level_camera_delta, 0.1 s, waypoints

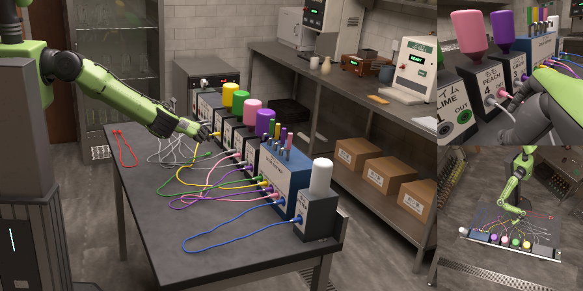R -34 724 1609, 55 74 38, 71 -17 -69, 18, tips 15 24 124, 15 70 125, 7 44 74, -10 40 66. Base. Camera 845, 2 42 91, 100 -4 0

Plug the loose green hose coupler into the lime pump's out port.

R501500498499500501501t500500500i500500500m500499499r500500500 B510500527
